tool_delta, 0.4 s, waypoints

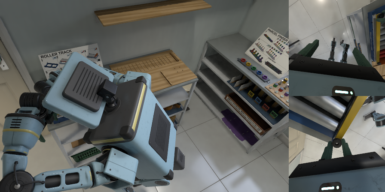R -498 1001 714, 0 100 0, 91 -1 -40, 29. L -398 815 477, 0 100 0, 18 0 98, 110. Base. Camera 1880, 5 75 66, 100 -7 0

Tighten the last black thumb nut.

R500498499500501418511 L500500500 B500500500
